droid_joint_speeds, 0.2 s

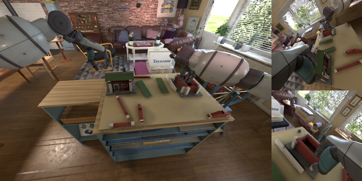R joints 98 58 -71 102 44 -109 107, 752 -441 992, 2 -2 -100, 29 -96 3, 30, tips 21 33 153, 30 83 155, 5 83 154. L joints 112 49 -72 97 97 -69 -13, 760 149 1138, 0 0 -100, -50 87 0, 31, tips 21 -32 153, 30 -83 155, 6 -83 155. Torso joints 452. Base. Head -6 42. Camera 213 -9 1415, 74 -8 -67, -11 -99 0

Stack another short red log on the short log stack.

[-0.04, 0.01, -0.02, 0.56, 0.02, -0.01, -0.03, 0.75, 0.000, 0.000, 0.000, 0.000, 0.000, 0.000, 0.000, 0.000, 0.000, 0.00, 0.00, 0.00, 0.00, 0.00, 0.00, 0.00, 0.74, 0.000, 0.000, 0.000, 0.000, 0.000, 0.000, 0.000, 0.000, 0.000, -0.002, 0.000, 0.000, 0.00, 0.00, 0.00]
